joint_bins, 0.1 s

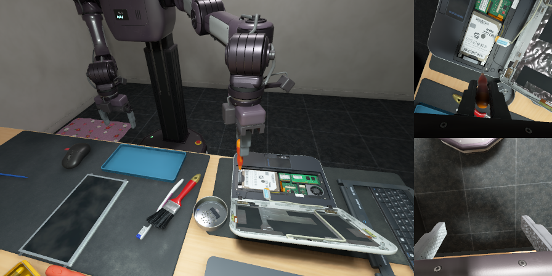R joints 14 -7 -37 91 10 -107 28, 442 33 770, 0 0 -100, 0 100 0, 110. L joints 73 31 7 16 -38 -87 -62, 654 536 905, 6 3 -100, 93 37 7, 17. Torso joints 682. Camera 1023 550 1227, -75 -20 -63, -23 97 -4

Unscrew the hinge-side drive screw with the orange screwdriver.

128 128 128 128 128 128 128 255 128 128 129 129 131 127 80 1 129
